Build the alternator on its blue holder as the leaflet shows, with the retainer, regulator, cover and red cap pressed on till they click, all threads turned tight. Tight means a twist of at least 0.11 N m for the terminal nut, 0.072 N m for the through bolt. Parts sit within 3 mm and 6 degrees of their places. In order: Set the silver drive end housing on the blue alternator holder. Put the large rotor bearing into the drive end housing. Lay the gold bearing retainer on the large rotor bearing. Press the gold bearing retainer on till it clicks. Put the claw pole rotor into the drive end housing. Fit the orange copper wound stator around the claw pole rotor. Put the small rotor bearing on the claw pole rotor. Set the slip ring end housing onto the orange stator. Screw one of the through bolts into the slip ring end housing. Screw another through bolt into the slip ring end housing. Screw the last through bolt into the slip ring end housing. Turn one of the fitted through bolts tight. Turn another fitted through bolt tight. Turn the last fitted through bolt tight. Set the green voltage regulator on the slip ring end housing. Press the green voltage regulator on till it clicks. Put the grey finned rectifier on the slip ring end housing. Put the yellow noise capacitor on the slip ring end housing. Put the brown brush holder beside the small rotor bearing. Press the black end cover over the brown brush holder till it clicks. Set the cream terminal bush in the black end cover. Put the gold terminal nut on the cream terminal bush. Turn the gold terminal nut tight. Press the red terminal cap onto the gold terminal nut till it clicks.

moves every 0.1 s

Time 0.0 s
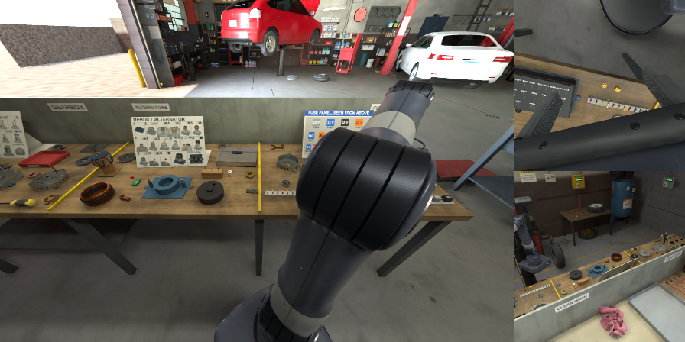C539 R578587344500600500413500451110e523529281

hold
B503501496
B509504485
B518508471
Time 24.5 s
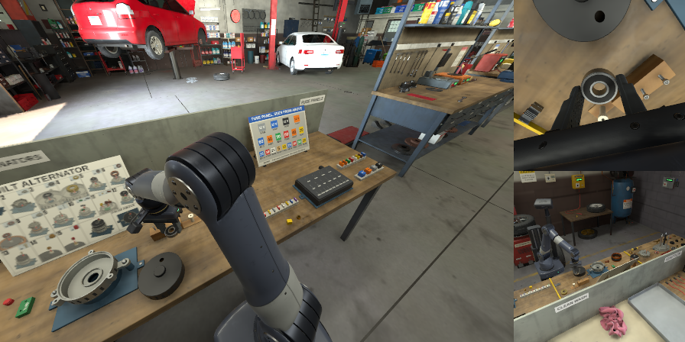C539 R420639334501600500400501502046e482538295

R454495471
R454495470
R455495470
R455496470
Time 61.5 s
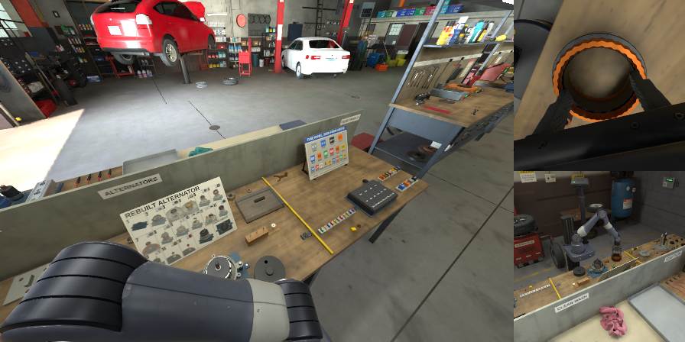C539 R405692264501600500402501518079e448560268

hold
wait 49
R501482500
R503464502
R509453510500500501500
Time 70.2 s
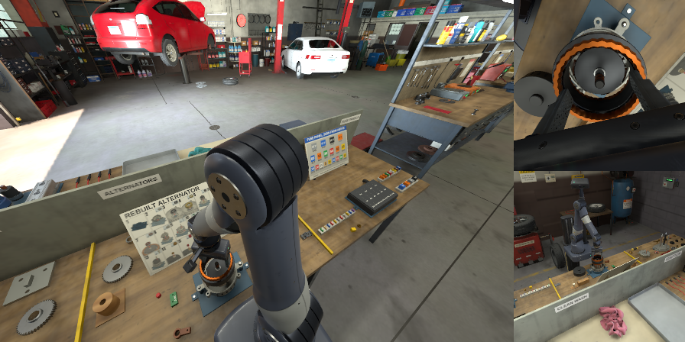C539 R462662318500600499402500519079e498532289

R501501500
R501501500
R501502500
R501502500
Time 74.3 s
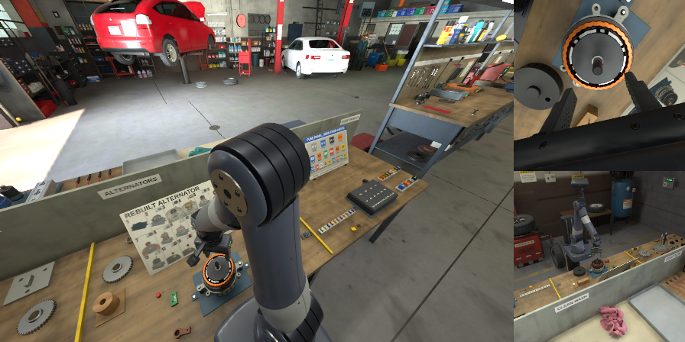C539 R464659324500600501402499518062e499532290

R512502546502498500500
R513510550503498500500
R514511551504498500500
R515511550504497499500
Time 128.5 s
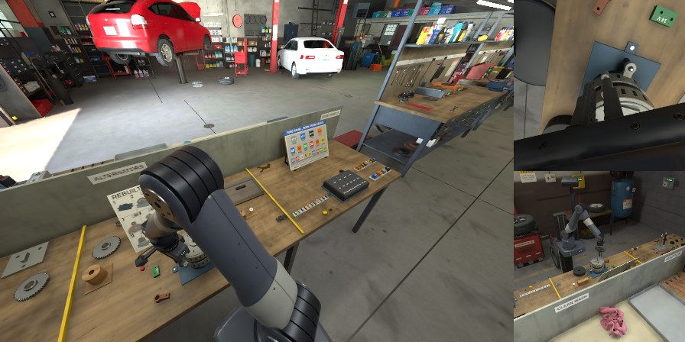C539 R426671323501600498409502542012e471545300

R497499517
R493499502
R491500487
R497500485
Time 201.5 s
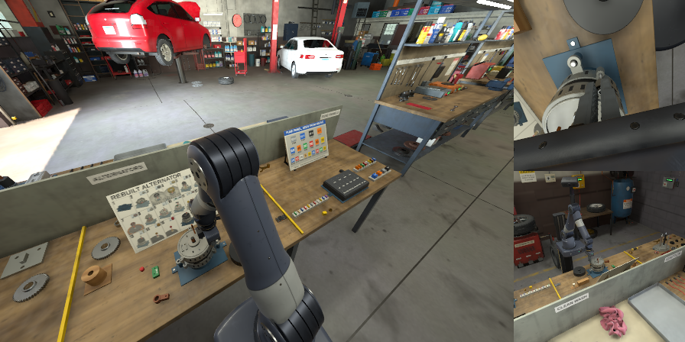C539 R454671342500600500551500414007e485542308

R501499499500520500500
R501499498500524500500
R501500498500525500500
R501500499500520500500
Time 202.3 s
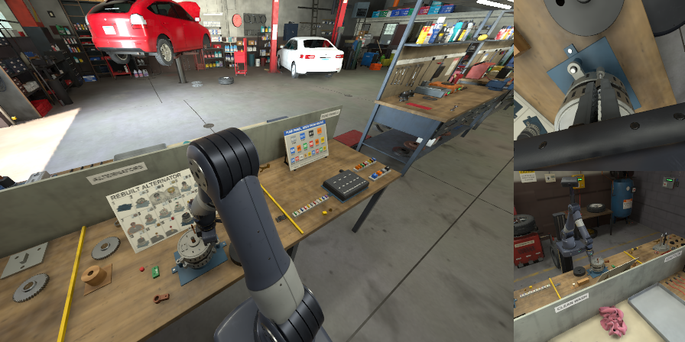C539 R454671342500600500529500404007e485542308

hold
R501499499500514500500
R501499498500528500500
R501499498500533500500
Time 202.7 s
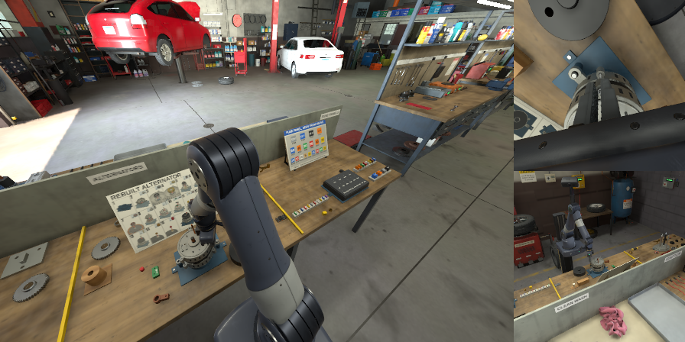C539 R454671341500600500503500400007e485542308

R501499498500533501500
R501499498500534501500
R500499498500534500500
R500499498500534500500
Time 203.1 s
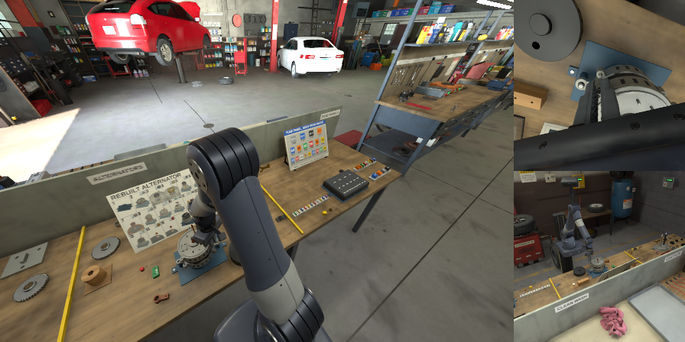C539 R454671341500600500454500411008e485541307

R500499498500531500510
R500499499500519501506
hold
R501500500500501500500
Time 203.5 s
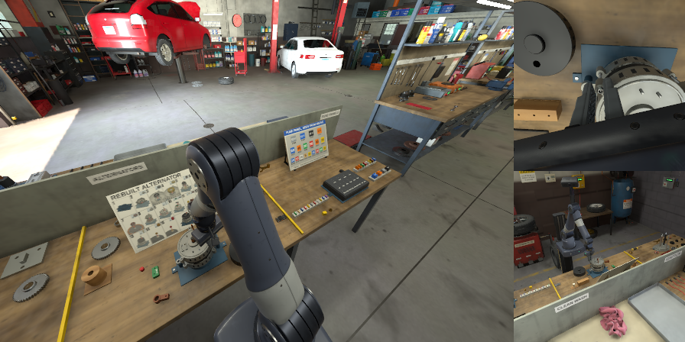C539 R453671340500600500434500425014e485541307

hold
hold
hold
R501500500500482500500
R502500501500464500500
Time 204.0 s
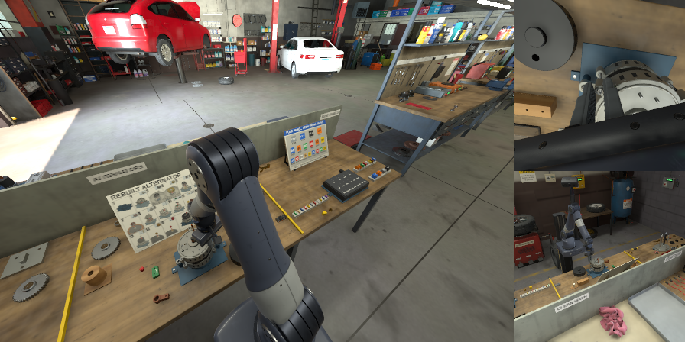C539 R453671341500600500449500414014e485541307

R502499502500455500500
R501499502500452500500
R501500503500452500500
R501500503500455499500
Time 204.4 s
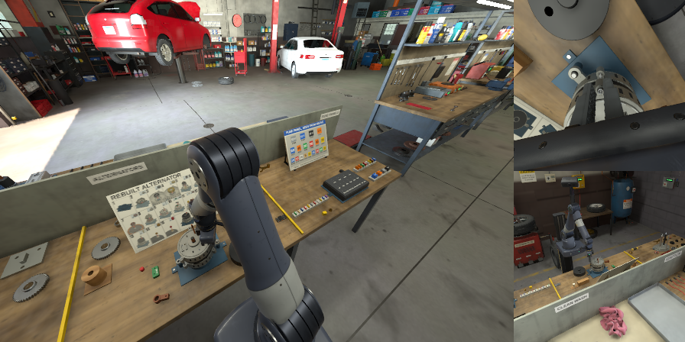C539 R454671342500600500518500402014e485542308

R500499502500462499500
R500499501500471500487
R501500500500483500500
R501500500
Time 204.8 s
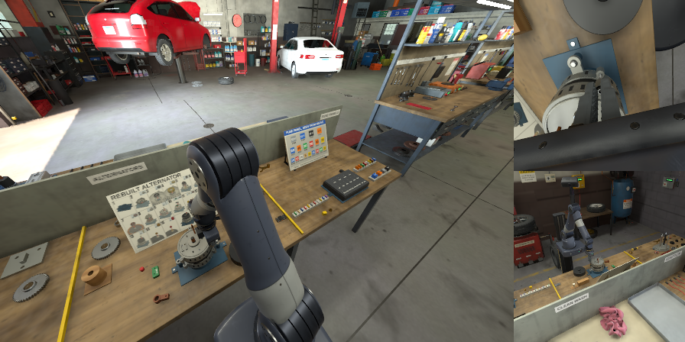C539 R453671342501600500552500414008e485542308

hold
R501500500500501500500
R501500500500505501500
R501500499500509501500
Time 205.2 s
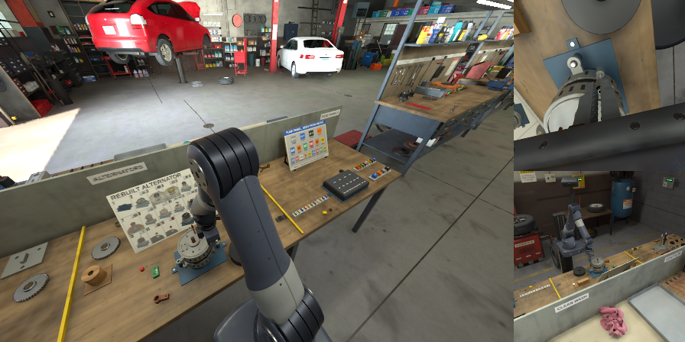C539 R454671342500600500548500412007e485542308

R501500499500512500500
R501500499500511500500
R501500500500507500500
hold
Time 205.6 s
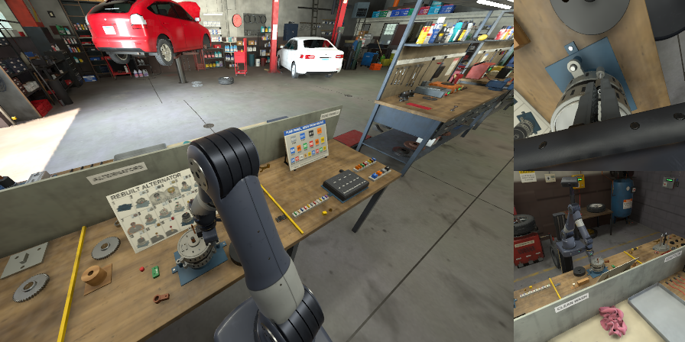C539 R454671342500600500536500407007e485542308

hold
R501500499500508500500
R501500499500515500500
R501499499500518500500
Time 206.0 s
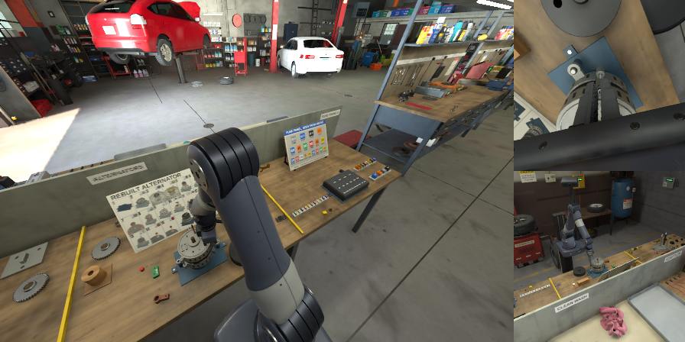C539 R454671342500600500522500402007e485542308

R501499499500517500500
R501500499500511500500
hold
hold
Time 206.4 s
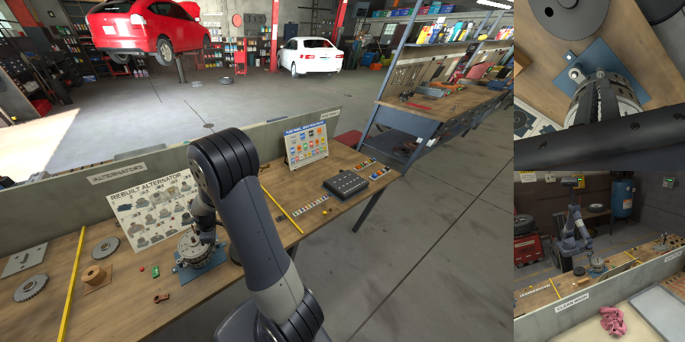C539 R454671341500600500509500400007e485542308

R501500500500500500510
R501500500500500500506
hold
hold
hold
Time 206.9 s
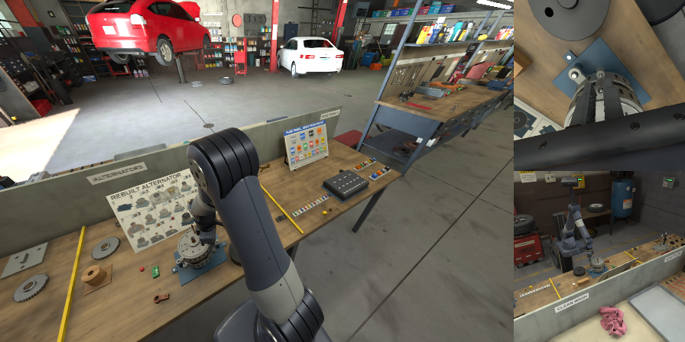C539 R454671342500600500509500400013e485542308

hold
R498483499500503500500
R492468498500509500540
R477462494500520500540
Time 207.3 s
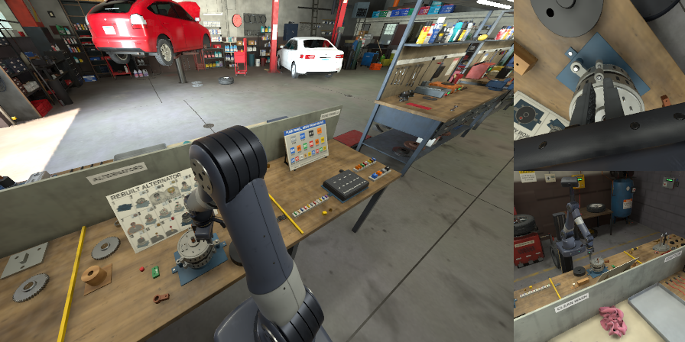C539 R451662341500600500499500400018e488539304

R463464490500531500540
R456470489500538500535
R455479489500541500500
R456495489499542501500
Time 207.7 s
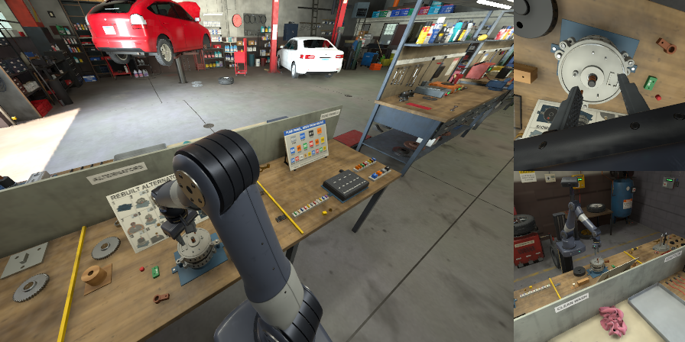C539 R431651337501600500445500417054e485538298

R458508490500542501500
R460515491500542500500
R461516491500542501500
R462516491500542501500
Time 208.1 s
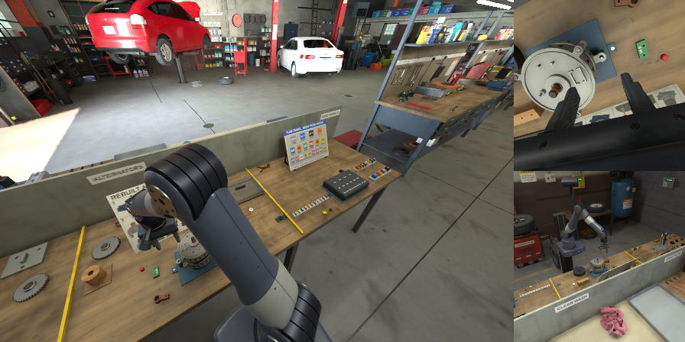C539 R414658333501600500406501466058e472545300

R464517491500542501500
R467523491500542501500
R470529492500542501500
R474536494500542501500
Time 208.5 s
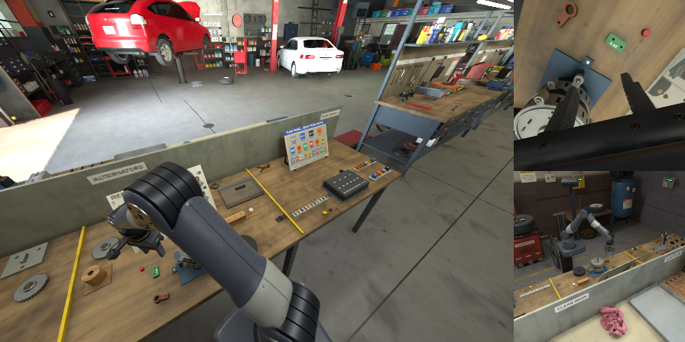C539 R399669329501600499404501528058e459555301

R478541495500542501500
R478546495500541501500
R478548494501538501500
R485543495501530500500
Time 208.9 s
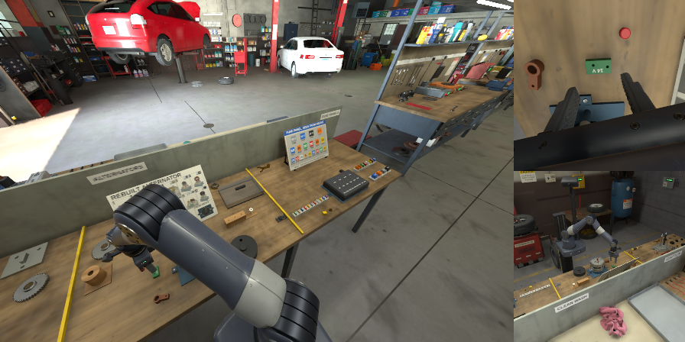C539 R390689327501600500436501577058e447570304

R493532498500520500500
R498520500500511501500
R500510500500505501500
hold
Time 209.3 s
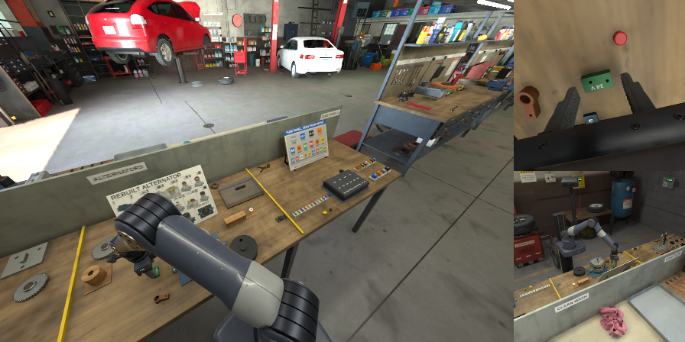C539 R388697327501600499448501585058e442578305

hold
hold
R503508499500502501500
R504516498500503501500
R504515498500502500500
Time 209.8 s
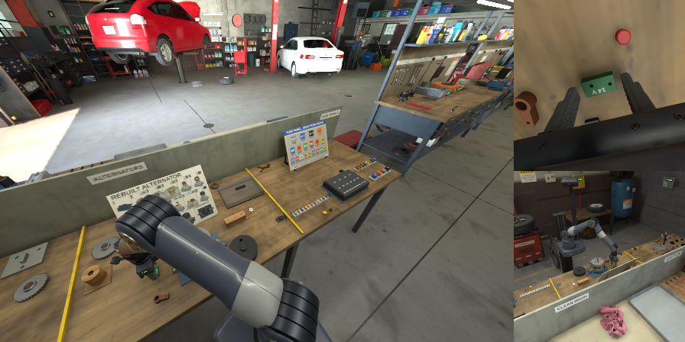C539 R389702326500600499450501587058e441580305

R502510499
R501505500
R501502500
hold
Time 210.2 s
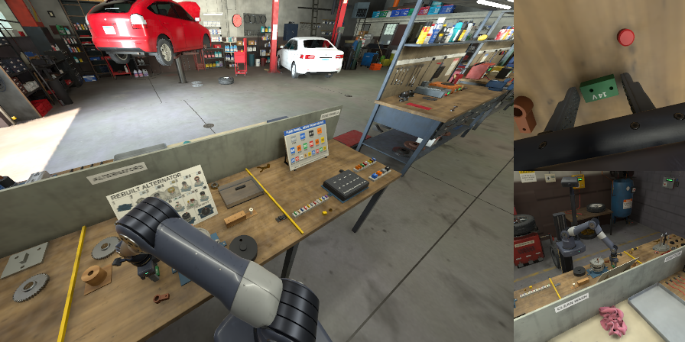C539 R389704326500600499451501587058e441582305

R501500499500500500460
R501499499500500500460
R501499500500500500460
R501499500500500500460
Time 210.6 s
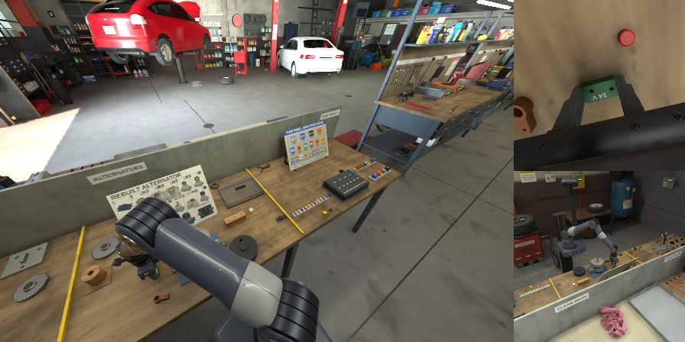C539 R389704326501600499451501587043e440582305

R501499500500500500490
R501499500500500500490
R501499500500500501490
hold
hold
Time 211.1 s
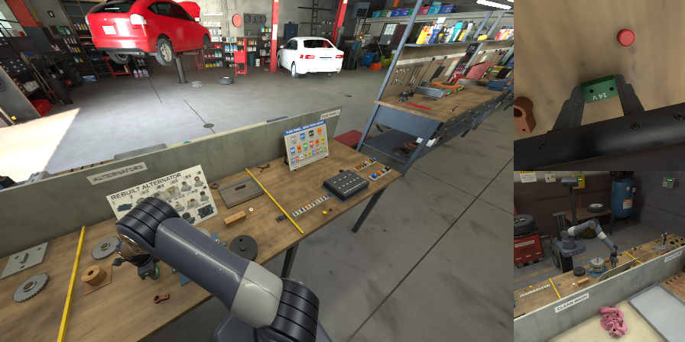C539 R389704326500600499451501587043e441582305

hold
hold
R501482499500497500500
R503464500500493500500
R510451501500484500500
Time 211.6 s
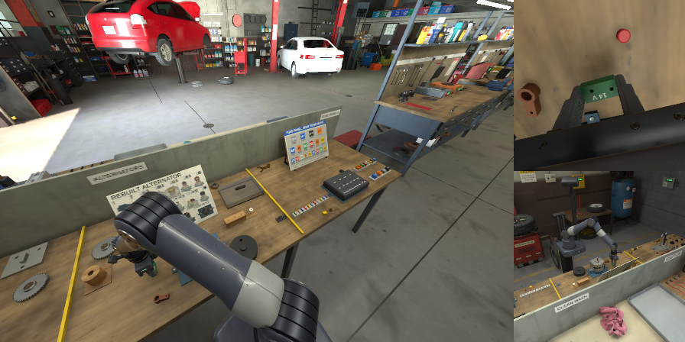C539 R390694326500600499444500583043e443576304

R518445503500475500500
R525442504500467500500
R531444504500462499500
R537452505500460499500
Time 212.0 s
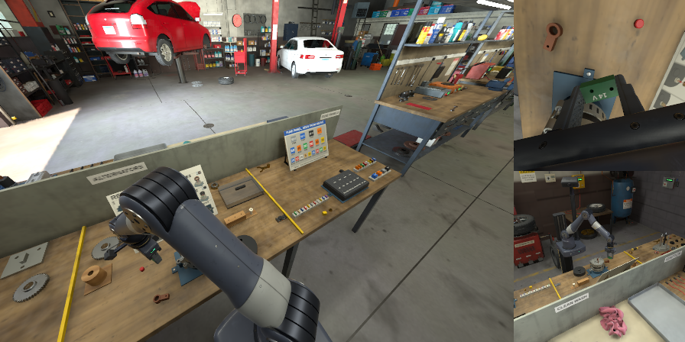C539 R401670328500600500410500544043e456558302

R543459507500458499500
R552471509500458499500
R559482509500458500500
R561492509500462500500
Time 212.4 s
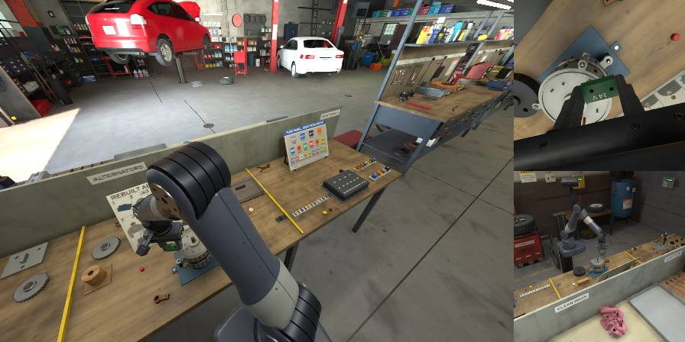C539 R423660331499600499401499483043e474544299

R559498510500466499500
R541510507500475499500
R523520504500484499500
R510519502500492499500
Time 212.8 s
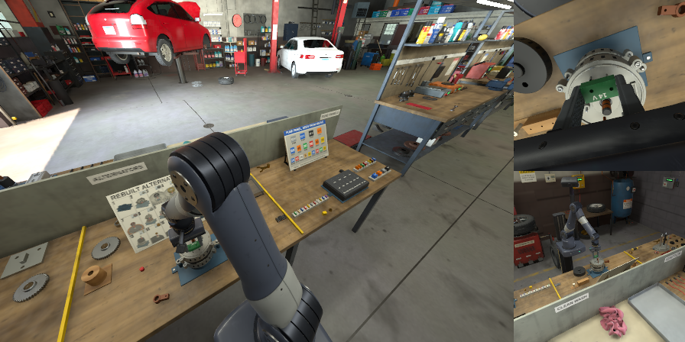C539 R438665334500600499412500452043e481541301

R504510501500496500500
R502503500
hold
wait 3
R501500499
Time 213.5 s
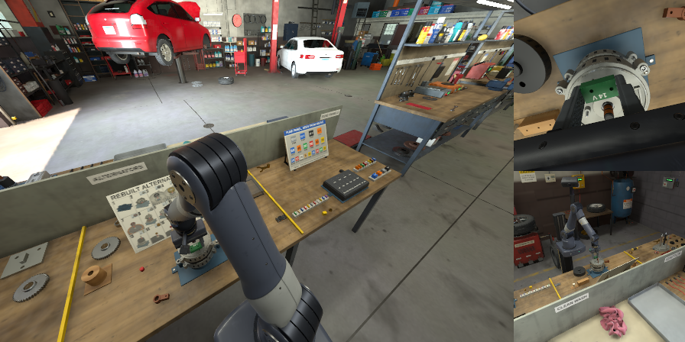C539 R439667334500600499413500450043e480542302

R502502499
R502504499
R501505500
R501505500
